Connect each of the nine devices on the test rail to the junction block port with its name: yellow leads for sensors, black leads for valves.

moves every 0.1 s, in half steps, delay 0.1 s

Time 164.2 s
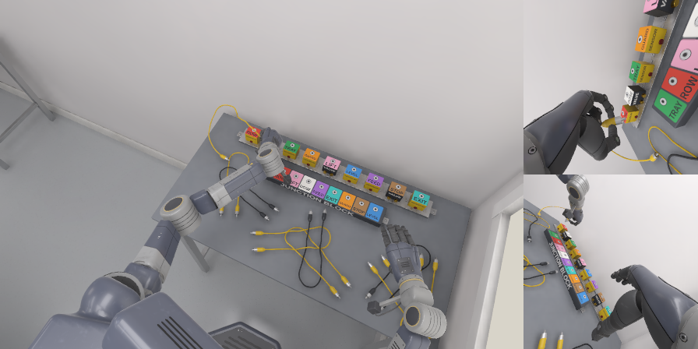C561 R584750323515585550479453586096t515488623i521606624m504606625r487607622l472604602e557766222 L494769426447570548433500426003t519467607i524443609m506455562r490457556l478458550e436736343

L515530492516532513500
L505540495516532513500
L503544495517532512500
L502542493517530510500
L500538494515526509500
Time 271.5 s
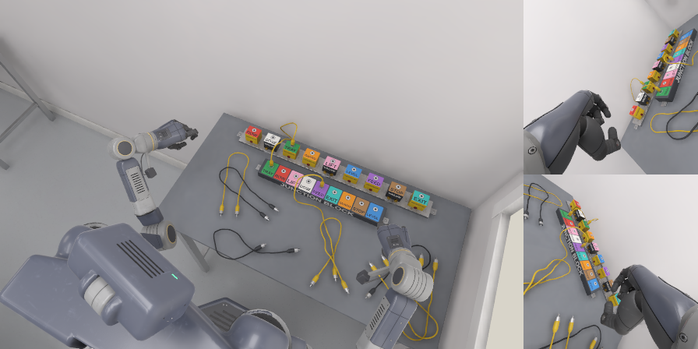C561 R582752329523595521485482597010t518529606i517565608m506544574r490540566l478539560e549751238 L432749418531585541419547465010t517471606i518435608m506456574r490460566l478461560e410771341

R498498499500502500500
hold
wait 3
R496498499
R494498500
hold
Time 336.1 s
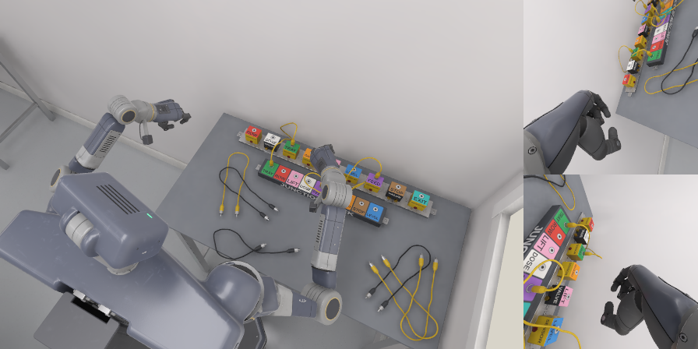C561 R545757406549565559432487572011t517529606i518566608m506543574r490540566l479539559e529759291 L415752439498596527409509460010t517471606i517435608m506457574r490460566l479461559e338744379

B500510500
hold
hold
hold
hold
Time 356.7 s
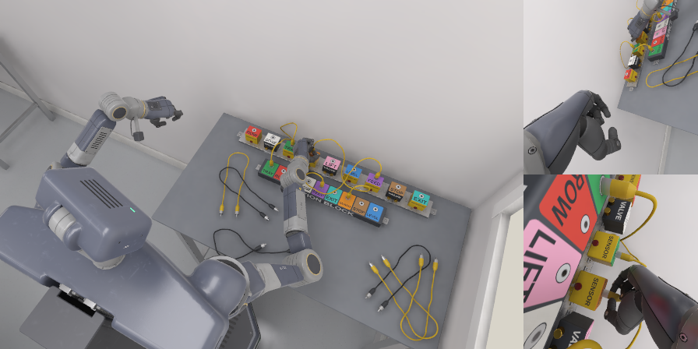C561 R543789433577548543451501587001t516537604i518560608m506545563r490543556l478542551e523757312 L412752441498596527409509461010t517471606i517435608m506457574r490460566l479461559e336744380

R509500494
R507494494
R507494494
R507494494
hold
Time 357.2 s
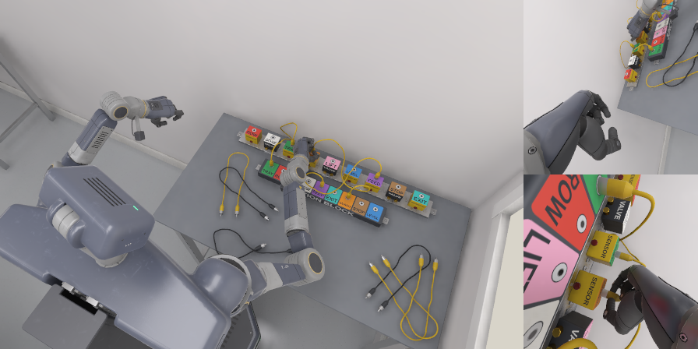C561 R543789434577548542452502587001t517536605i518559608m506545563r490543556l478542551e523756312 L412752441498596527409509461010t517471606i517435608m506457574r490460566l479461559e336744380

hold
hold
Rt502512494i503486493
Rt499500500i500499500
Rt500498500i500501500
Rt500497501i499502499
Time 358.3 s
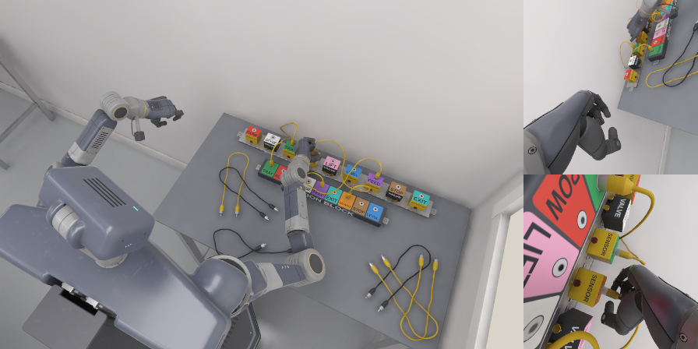C561 R544788433577548541452502588010t517530606i518566608m506544568r490542561l478540554e523756312 L412751441498596527409509461010t517471606i517435608m506457574r490460566l479461559e336744380

R497494497i500499500m500499505r500498504l501499504
R493488496m500499505r500499504l501499504
R485476491t500499500r500500502
R478462485m500500501r500501502
R468452479e513490493
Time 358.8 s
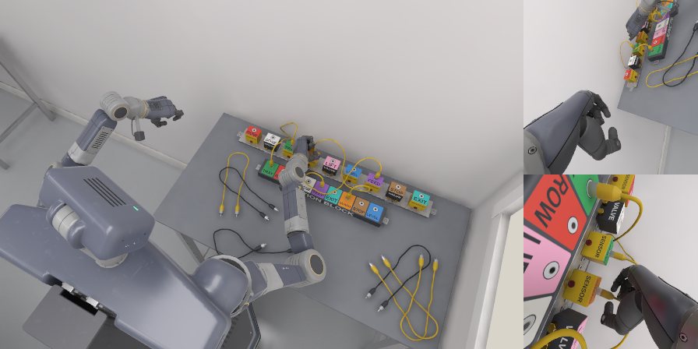C561 R541783432577548542452502588010t517529606i518565608m506543574r490540565l479539559e524756311 L412752441498596527409509460010t517471606i517435608m506457574r490460566l479461559e336744380

R459444475e511490493
R451436471
R451434467499502502500
R456432464497502505500
R474440455495504512500
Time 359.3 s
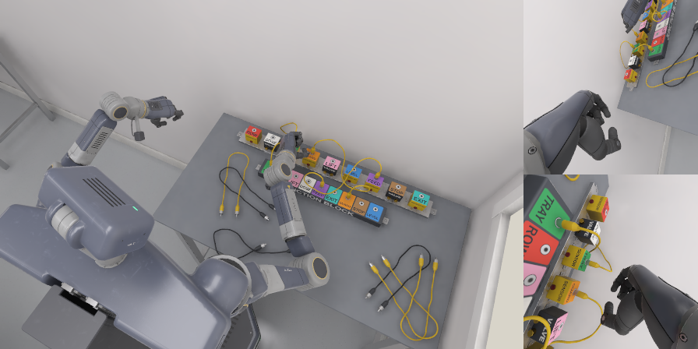C561 R528766424577550541452502588011t517529606i518565608m506543574r490540566l479539559e527754309 L412752441498596527409509460010t517471606i517435608m506457574r490460566l479461559e336744380

R496458443493508520500
R515470436490510527500
R525476434489512532500
R528480431490512533500e520490466
R528482431490510533500
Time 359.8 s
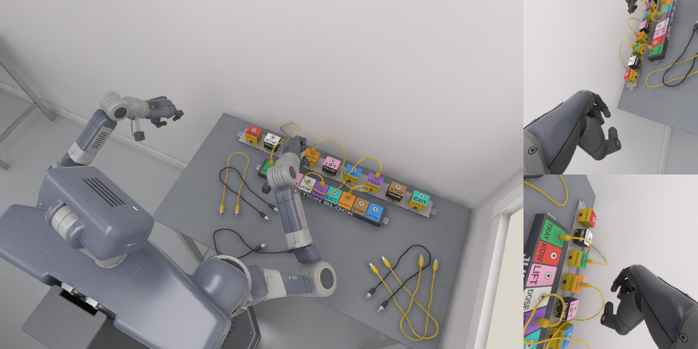C561 R531758406564571529460498592011t517529606i518565608m506543574r490540566l479539559e531752301 L412752441498596527409509461010t517471606i517435608m506457574r490460566l479461559e336744380

R528480431490510533500
R528480431492510535500
R528482431492510535500
R528482431492510535500
R529482433494510533500
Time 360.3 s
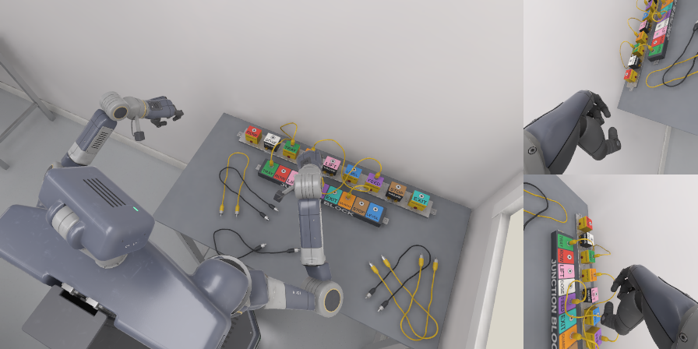C561 R537754387539590519470493595011t517529606i518565608m506543574r490540566l479539559e533752290 L412751441498596527409509461010t517471606i517435608m506457574r490460566l479461559e336744380

R526486438495508530500
R519490452496506524500
R510494473497504513500
R505496488499502504500
hold
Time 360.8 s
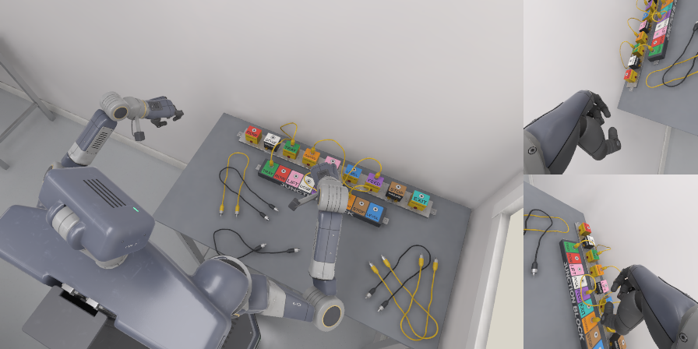C561 R541752376523596515476491597011t517529606i518565608m506543574r490540566l479539559e533752285 L412751441498596527409509461010t517471606i517435608m506457574r490460566l479461559e336744380

hold
hold
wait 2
B496494500
B488484500
B480473500
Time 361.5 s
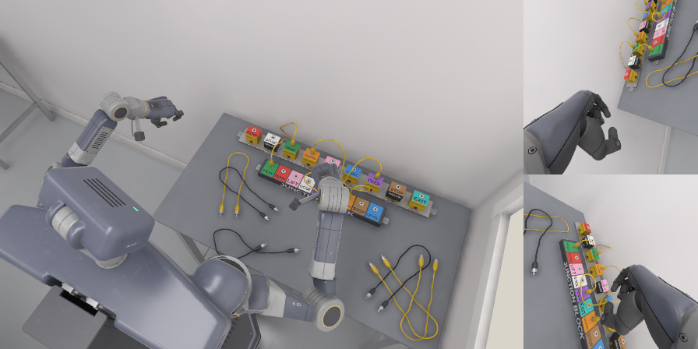C561 R542752375524596514476492597011t517529606i518565608m506543574r490540566l479539559e535752281 L413752439498596527409509460010t517471606i517435608m506457574r490460566l479461559e337744376

B474464500
B469457500
R502500493500500502500 B465452500
B464451500
B466453500
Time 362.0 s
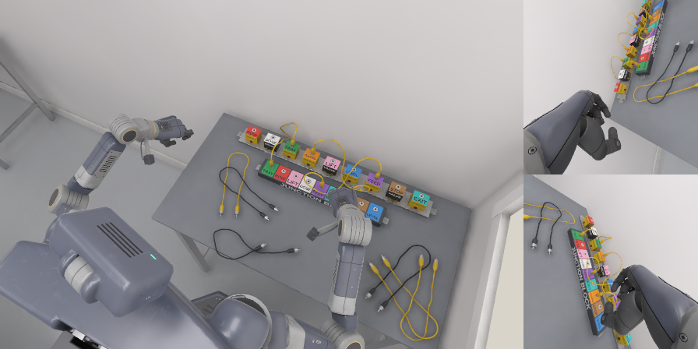C561 R555752349523596515477491597011t517529606i518565608m506543574r490540566l479539559e548752255 L426751414498596528409509461010t517471606i517435608m506457574r490460566l479461559e351744350

B469458500
B474464500
B480472500
B487482500
hold
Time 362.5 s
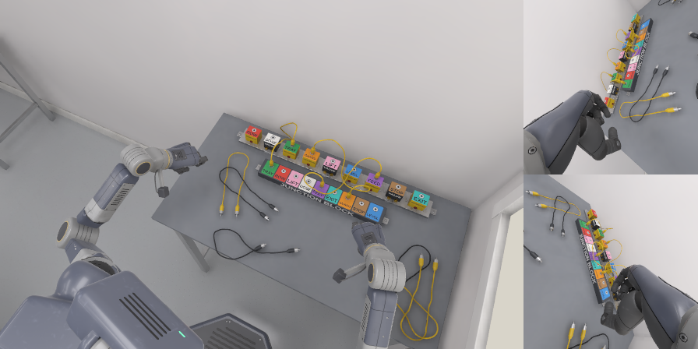C561 R567752327523596515476491597011t517529606i518565608m506543574r490540566l479539559e559752235 L438751391497596528409509460010t517471606i517435608m506457574r490460566l479461559e362744330

hold
R493498506
hold
hold
hold
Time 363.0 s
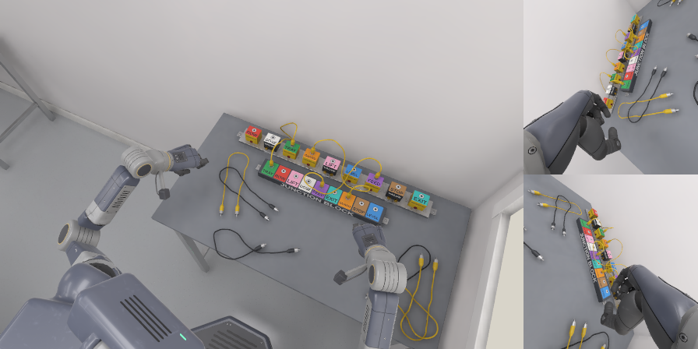C561 R566752328523596514476491597011t517529606i518565608m506543574r490540566l479539559e559752235 L438752392498596527409509460010t517471606i517435608m506457574r490460566l479461559e361744331

hold
hold
hold
hold
L503500495500498500500
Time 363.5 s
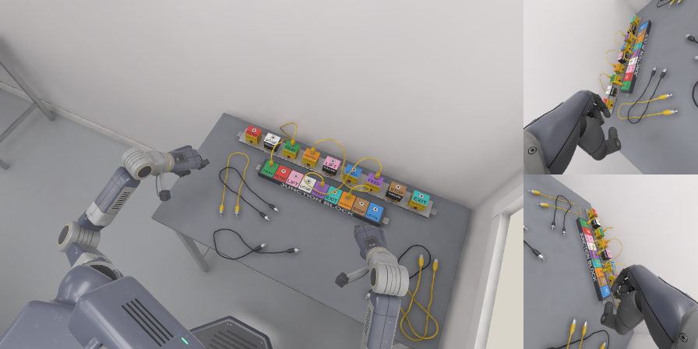C561 R567752327523596514476491597011t517529606i518565608m506543574r490540566l479539559e559752235 L438752391498596527409509460010t517471606i517435608m506457574r490460566l479461559e361744330

L511502487498494499500
L531508476491484496500
L549516465486476495500
L558520459484472494500
L561520456483468490500
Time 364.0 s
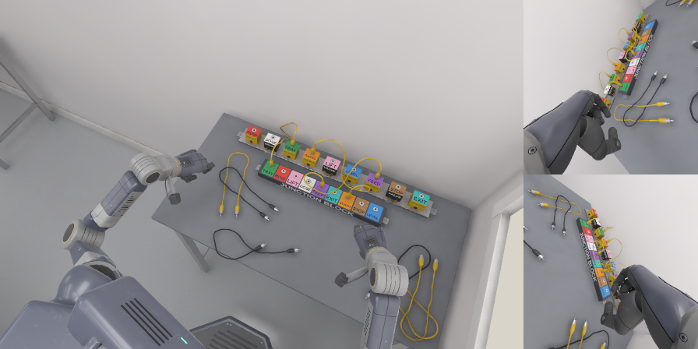C561 R567752327523596514476491597011t517529606i518565608m506543574r490540566l479539559e559752235 L446754385497598519415508447010t517471606i517435608m506457574r490460566l479461559e367747333

L563520453485468489500e542514518
L563520453485468489500e544514518
L563522453484468487500e551520514
L563522453486468485500e554524509
L561522454486468485500e555524505
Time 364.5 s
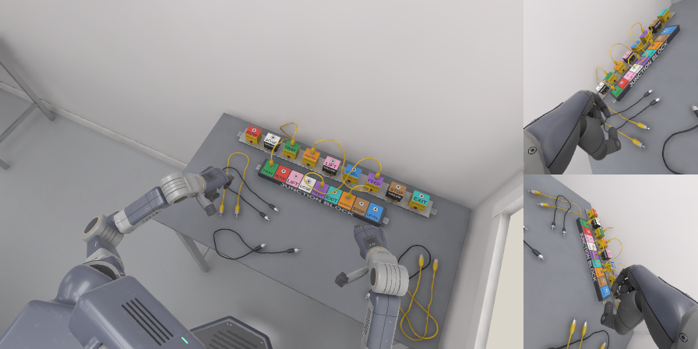C561 R567752327523596514476491597011t517529606i518565608m506543574r490540566l479539559e559752235 L464761372504600504436506423010t517471606i517435608m506457574r490460566l479461559e380752337

L560522452488466484500e556524500
L560522452490466484500e557524498
L560522452490468484500e558524494
L560522452489468482500e559524489
L560524452491466482500e559524487
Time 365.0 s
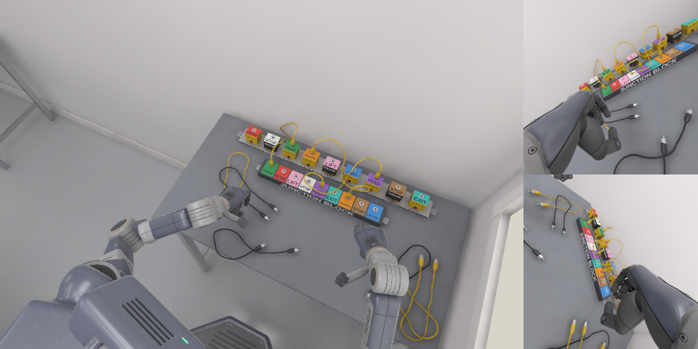C561 R567752327523596514476491597011t517529606i518565608m506543574r490540566l479539559e559752235 L482767359519598497464504407010t517471606i517435608m506457574r490460566l479461559e396759335

L558524452493466481500
L557526455495468481500
L551540458496470483500
L546554462498470482500
L539566466498472482500e522526464
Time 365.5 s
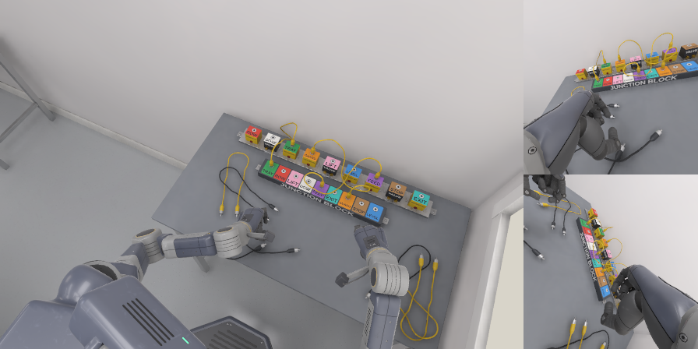C561 R567752327523596514476491597011t517529606i518565608m506543574r490540566l479539559e559752235 L499776347536593500495502400010t517471606i517435608m506457574r490460566l479461559e410766328

L533574469498474484500e516524463
L530574472500476485500e516522463
L527566475500478485500e515516469
L516542484500486490500
L506520492501492496500
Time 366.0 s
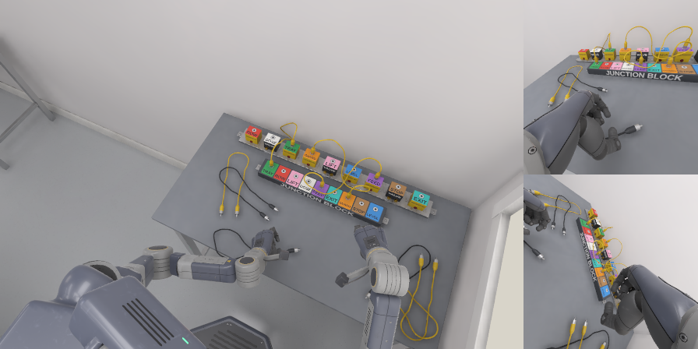C561 R567752327523596515476491597011t517529606i518565608m506543574r490540566l479539559e559752235 L508795339548587509518500402010t517471606i517435608m506457574r490460566l479461559e414771319

L500506498
L498500499
hold
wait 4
L496498501
hold
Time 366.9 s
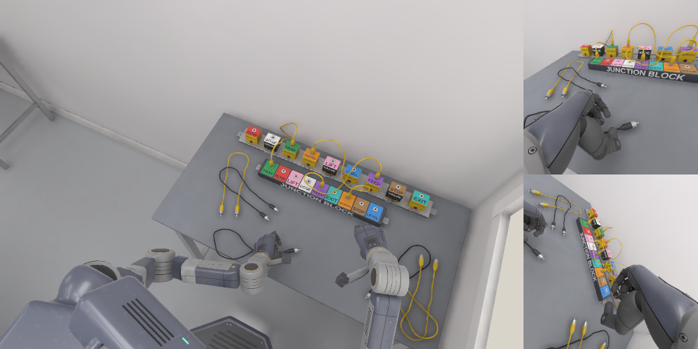C561 R567752327523596515476491597011t517529606i518565608m506543574r490540566l479539559e559752235 L509797339549587510520501402010t517471606i517435608m506457574r490460566l479461559e414772319

hold
hold
L506506500
L517516504500502498500
L533528508498506499500
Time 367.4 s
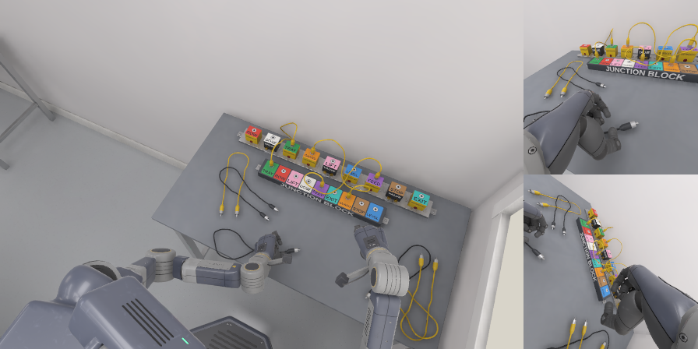C561 R567752327523596515476491597011t517529606i518565608m506543574r490540566l479539559e559752235 L511798340549587510519500402010t517471606i517435608m506457574r490460566l479461559e415771319

L542540510498508500500
L531542507
L515538502
L502528500
L498516499
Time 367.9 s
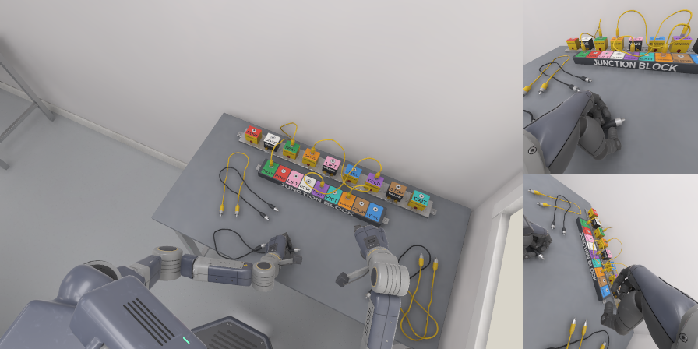C561 R567752327523596515476491597011t517529606i518565608m506543574r490540566l479539559e559752235 L518809341549587507516500401010t517471606i517435608m506457574r490460566l479461559e419770320

L498506499500502498500
L498502499
L498502499500500500500
hold
Lm499499501
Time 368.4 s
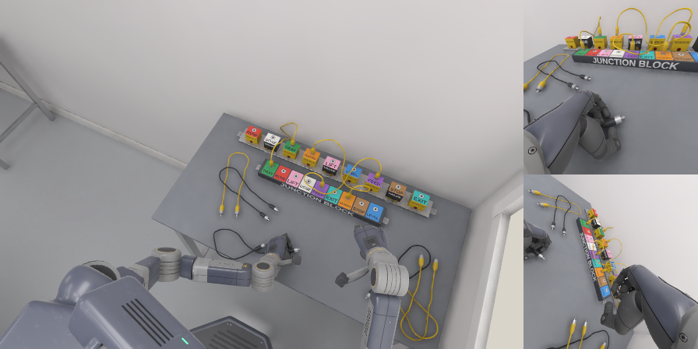C561 R567752327523596515476491597011t517529606i518565608m506543574r490540566l479539559e559752235 L518809341550586507515499401010t518471606i518435607m506457573r490460566l479461559e419770319

Lt500497500i501504500
Lt500496500m500500501
Lt500496500i500505500
Lt500497500i500505500
Lt499502500i500505500
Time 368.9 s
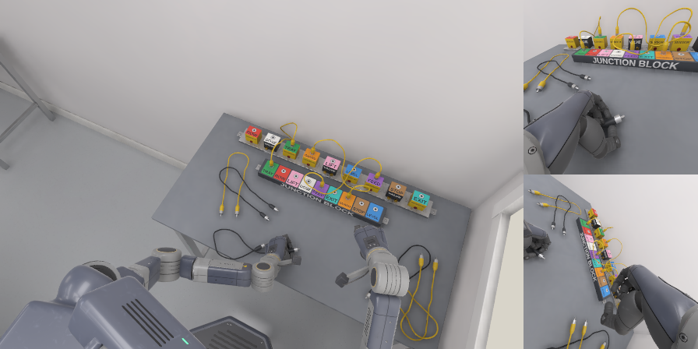C561 R567752327523596515476491597011t517529606i518565608m506543574r490540566l479539559e559752235 L518809341550586507515499401005t518468607i518440608m506457574r490460566l479461559e419770319

Lt499500499i500502499
Lt500494497i501505497m500500498r500499498l500500499
Lt501488494i502509494m500500497r500500497l501500497
Lt501487494i502511494m500500497r500500497
Lt501489495i502511495m500500497r500500497l501499497
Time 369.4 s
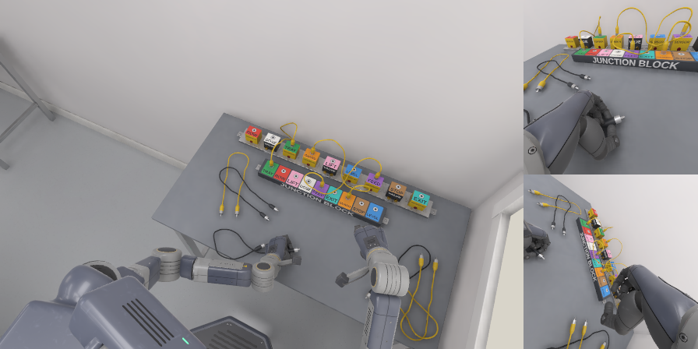C561 R567752327523596515476491597011t517529606i518565608m506543574r490540566l479539559e559752235 L518810341550587507515499401002t518466605i519442606m506457571r490460563l479461557e419770319

Lt501492497i501508497m500500497r500500497
Lt502491496i502510496m500500497r500500497l500500498
Lt501489495i502511495m500500497r500500497l500500498
L498500500t501488494i502512493m500500497l500499498
Lm500500497r500499497l500499498
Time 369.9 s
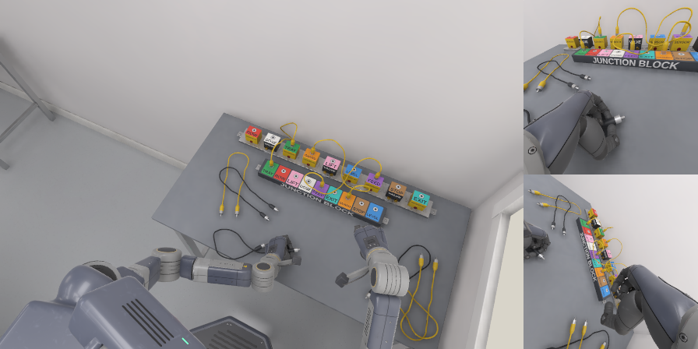C561 R567752327523596515476491597011t517529606i518565608m506543574r490540566l479539559e559752235 L518809341550587507515499401002t518466606i518442607m506456566r490460559l479460553e419770319

Ll500499498
Lt502488494m500499498
Lr500499499l500499499
Lt501489495i502511495m500499499
Lt501493497i501507497m500499499r500499499l500499499
Lt501494497r499498499
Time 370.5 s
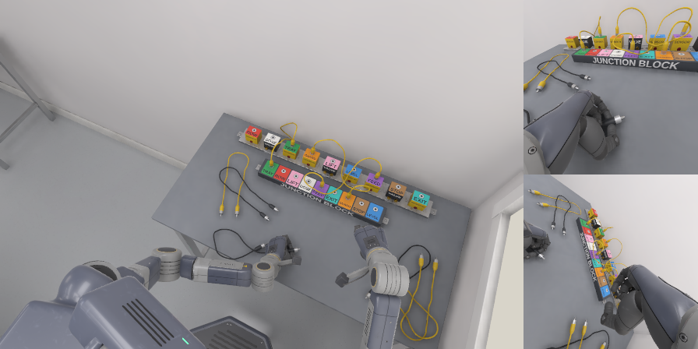C561 R567752327523596515476491597011t517529606i518565608m506543574r490540566l479539559e559752235 L518810341550587507515499401002t518466606i518442607m506455563r490458556l478458551e419770319

L496496499t501489495i502511494m500500501r499499500l501500500
L496488499t502485492i503515491m500500501e500496508
L494470500t501489495i502511494m500500499r500499499e499494511
L490452500t501492496i502509495m500500499r500499499e499494511
L488444503499504504500e502490516
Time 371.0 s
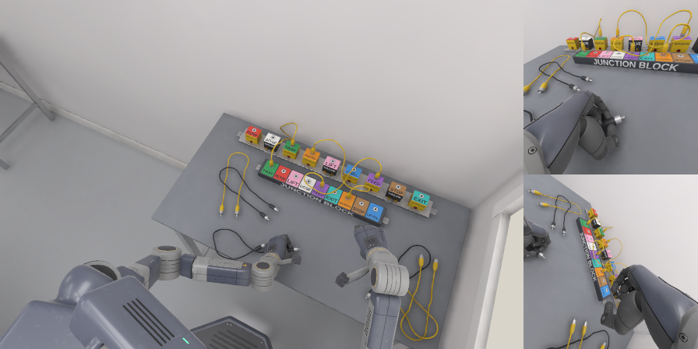C561 R567752327523596515476491597011t517529606i518565608m506543574r490540566l479539559e559752235 L517804341550587507515499401003t518466606i518442607m506455562r490457556l478458551e418770321

L492444508499510511500e508482525
L499448519498518517500e516472537
L503452528500524523500
L503452530500526527500
L503454528501526529500
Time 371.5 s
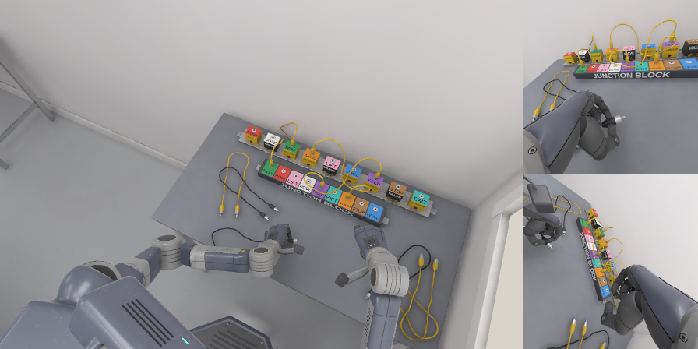C561 R567752327523596515476491597011t517529606i518565608m506543574r490540566l479539559e559752235 L516791346536593500500500400003t518466606i519442607m506455562r490457556l478458551e423762331

L505454528503526528500
L505454528502526526500
L505454530504526526500
L504458532507526527500
L505468538509528527500e522448530
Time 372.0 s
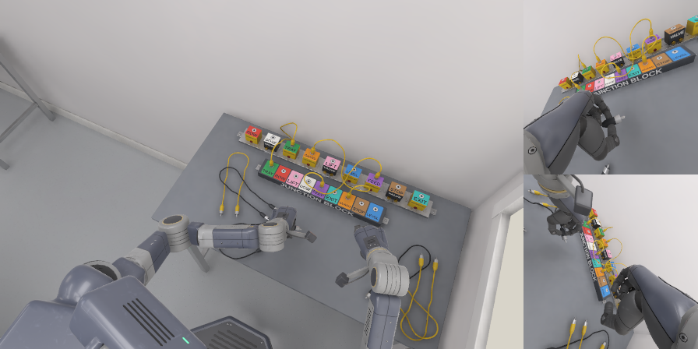C561 R567752327523596515477491597011t517529606i518565608m506543574r490540566l479539559e559752235 L517779354510599497475500403003t518466606i519442607m506455562r490457556l478458551e431749340

L505476546510528524500e516452525
L505484552510526524500e517458518
L505490554512526524500t502490496i502510494e518460514
L506490556514526523500t502488495i502512493
L506490556514526523500t502486493i502514491
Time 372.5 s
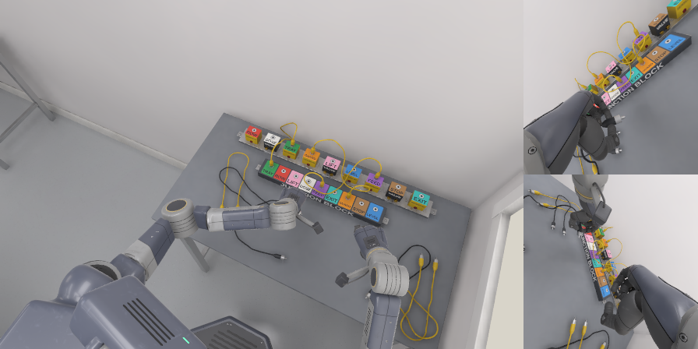C561 R567752327523596515476491597011t517529606i518565608m506543574r490540566l479539559e559752235 L519774369486599508451500413003t518466606i520442608m506455562r490457556l478458551e436736345

L505492554516526521500t502484491i501516489
L503492555517526520500t503482490i502518488
L503490555519526520500t503480488i504519487
L505490554519526520500
L505492552521526517500
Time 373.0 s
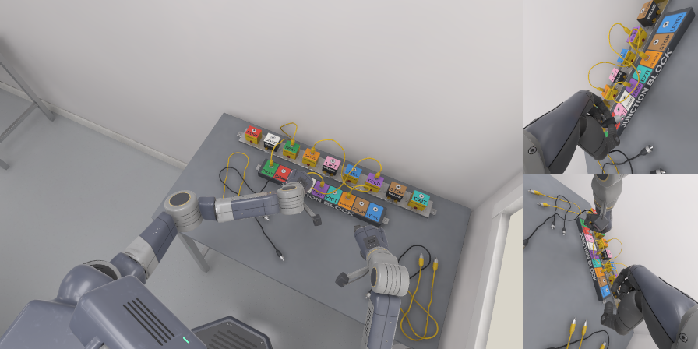C561 R567752327523596515476491597011t517529606i518565608m506543574r490540566l479539559e559752235 L521772385470591529431500428002t519465605i519443607m506455562r490457556l478458551e439730346

L503494553521526517500t502481489
L501492555523526517500
L501490555524528515500e496486507
L499494554524526513500e492488508
L501496553524526513500
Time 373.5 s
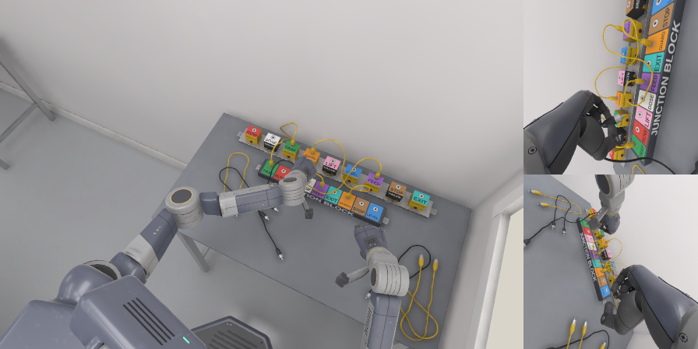C561 R567752327523596515476491597011t517529606i518565608m506543574r490540566l479539559e559752235 L522769402466576555415501448002t519465605i519443607m506455562r490457556l478458551e439726347

L501502547523526511500
L499514537525526510500
L496532524527526510500
L495548512527526508500t502485492i504515490
L495552505526526504500t501489495i502512493m500500499r500499499l499500499
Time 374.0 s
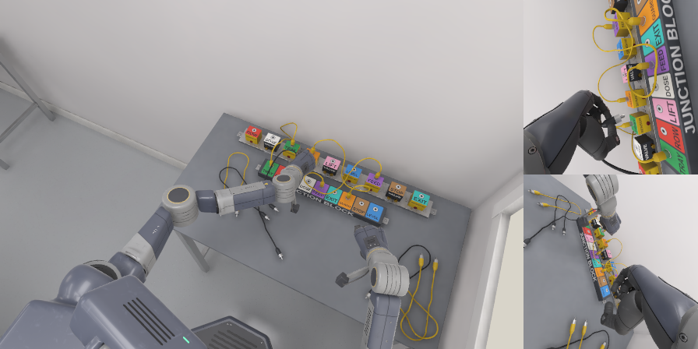C561 R567752327523596515476491597011t517529606i518565608m506543574r490540566l479539559e559752235 L523775414477554581404501473002t519466605i518442607m506455562r490457556l478458551e435730348

L495548503521522503500t501492497i502509495
L496532501513514503500
L498514499507508502500m500500501r500501500l501500500
L498504499504504501500
hold
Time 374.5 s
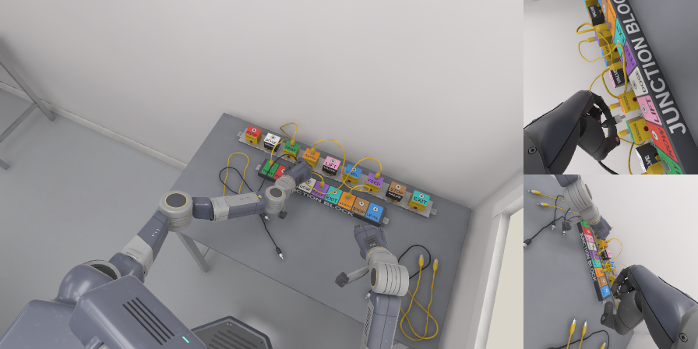C561 R567752327523596515476491597011t517529606i518565608m506543574r490540566l479539559e559752235 L524783415487543589401501485003t519466606i519442607m506455562r490457555l478458550e432735347

hold
hold
hold
L498510500
L498522500501500504500
L498532500501500506500
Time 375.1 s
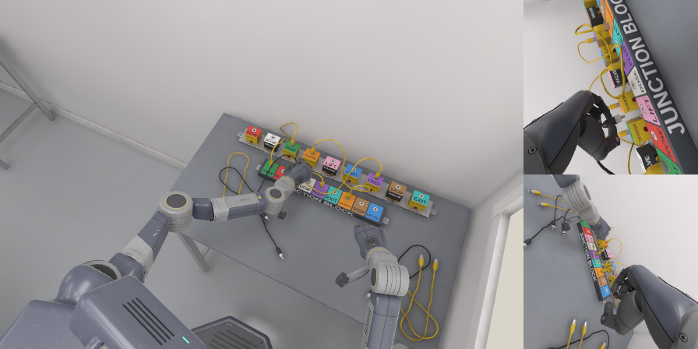C561 R567752327523596515476491597011t517529606i518565608m506543574r490540566l479539559e559752235 L524785415487543589401500485003t519466606i519442607m506455563r490457555l478458550e433736346

L499538502503500505500
L498534500t500489495i502510495l500500501
L497526497
L496516499
L495510497
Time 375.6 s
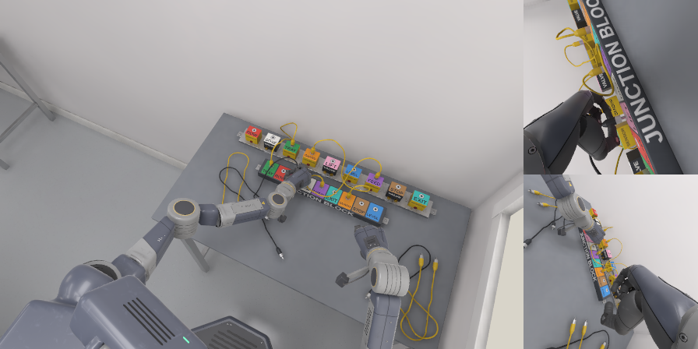C561 R567752327523596515476491597011t517529606i518565608m506543574r490540566l479539559e559752235 L524793415485541590401497485003t517466606i521442608m506455563r490457555l478458551e437739343

L493510498t502488494i500512493
L494510500t503486493i500514492
Lt503484491i498516490
Lt505483491i498517489
Lt506481489i503520487
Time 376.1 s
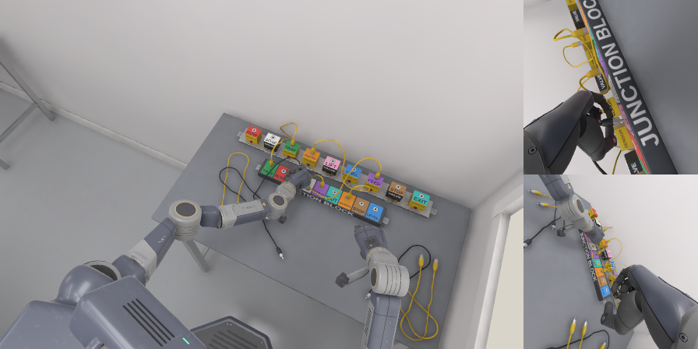C561 R567752327523596515476491597011t517529606i518565608m506543574r490540566l479539559e559752235 L524794415485541590401497485001t514465605i519442608m506455563r490457555l478458551e437740343

Lt506480488i504521486
hold
hold
hold
L496496499
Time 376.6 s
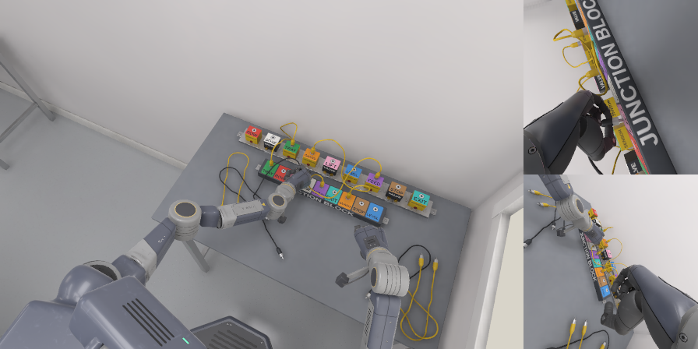C561 R567752327523596515476491597011t517529606i518565608m506543574r490540566l479539559e559752235 L524794415485541590401497485001t513464605i519442608m506455563r490457555l478458551e437740343

L496490499t507482490i504519487e501490506
L496486501t506484492i503517489
L496486499t505488495i502514493m500500499r500499500l501500499
L497490497t504492497i502510495r500499499
L498494499t504493497i501509495
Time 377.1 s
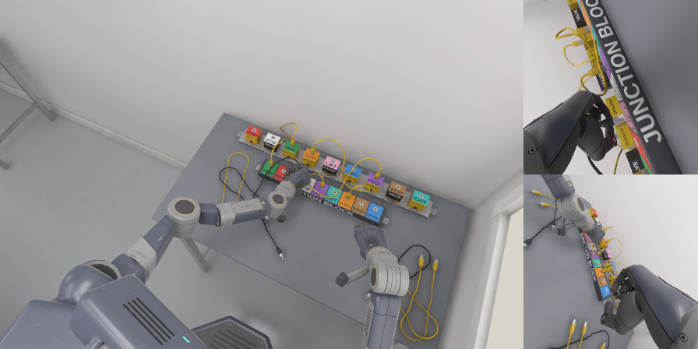C561 R567752327523596515476491597011t517529606i518565608m506543574r490540566l479539559e559752235 L524792415485542590401497485002t515465605i520442609m506455562r490456555l478458550e436738344

Lr499500500
Lm500500501r500500501l500500501
hold
hold
L499500496499500496500
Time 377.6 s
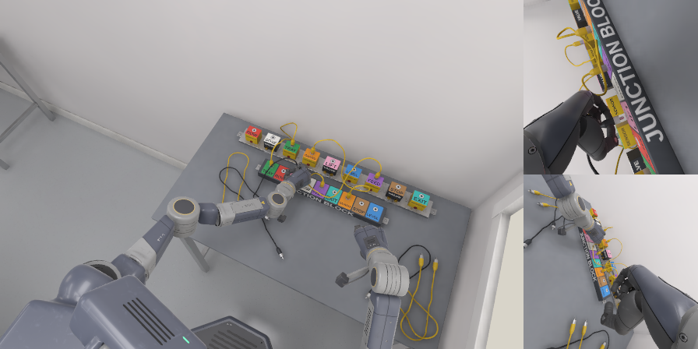C561 R567752327523596515476491597011t517529606i518565608m506543574r490540566l479539559e559752235 L524792415485541590401497485003t516466606i518442609m506455563r490456556l478458551e436738344

L501502496500500494500
L501508496500500494500
L499514496501500496500
L497512497501500498500
L495510497t503491497i502510495
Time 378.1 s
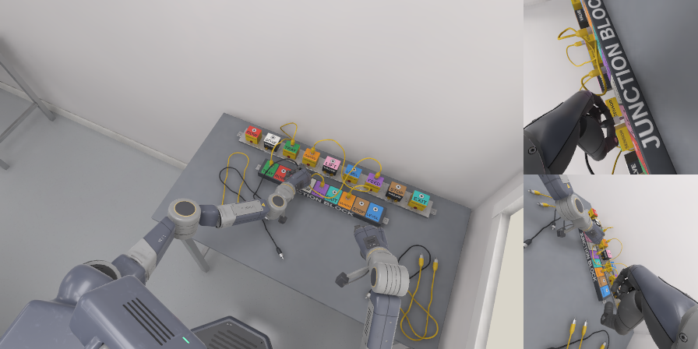C561 R567752327523596515476491597011t517529606i518565608m506543574r490540566l479539559e559752235 L524794415487541590401502485002t516466605i518442609m506455563r490456556l478458551e437740343

L495510497t503490496i502512493
L496510499t503488495i502513492
L496510499t504487494i503515491
Lt504485493i503516490
Lt505484492i504517489
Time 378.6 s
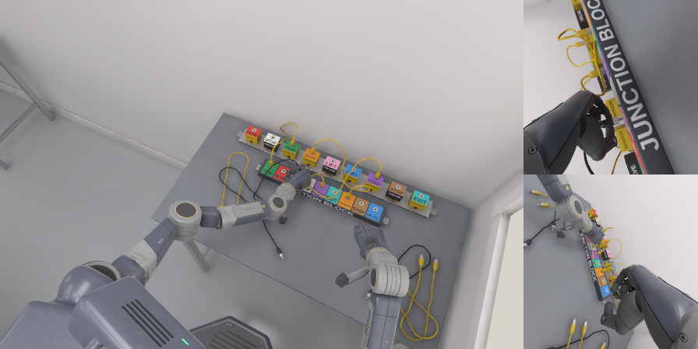C561 R567752327523596515476491597011t517529606i518565608m506543574r490540566l479539559e559752235 L525794415487541590401502485002t514465605i518442609m506455563r490456556l478458551e437740342

hold
hold
hold
L493506498
L493504496
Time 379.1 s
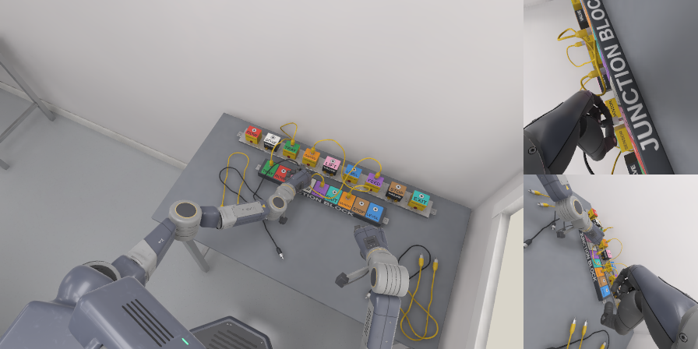C561 R567752327523596515476491597011t517529606i518565608m506543574r490540566l479539559e559752235 L525794415487541590401502485002t514465605i518442609m506455563r490456556l478458551e437740343

L493506496
L493508498
L493510498
hold
hold
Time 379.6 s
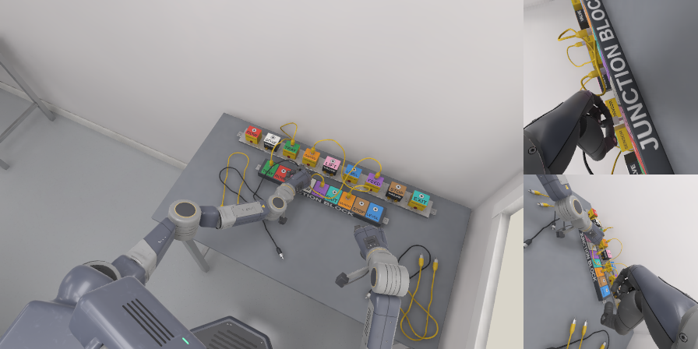C561 R567752327523596515476491597011t517529606i518565608m506543574r490540566l479539559e559752235 L524794415487541590401502485002t515465605i518442609m506455563r490456556l478458551e437740343

hold
L496502499
L496496499
L496490499
L498484499
